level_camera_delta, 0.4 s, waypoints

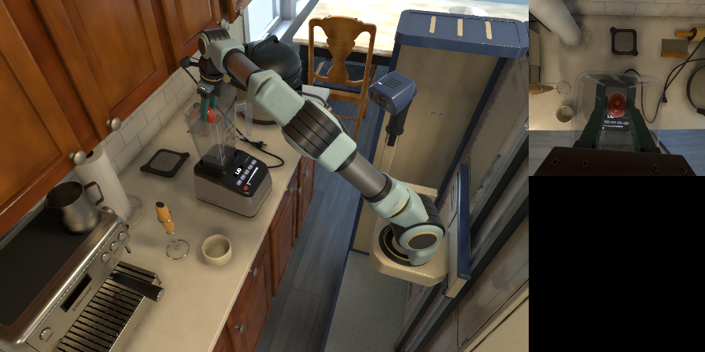R -200 644 903, -24 96 11, 44 0 90, 34. Camera 985, -3 71 70, 100 4 0

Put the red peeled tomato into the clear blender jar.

R500570500494499488499
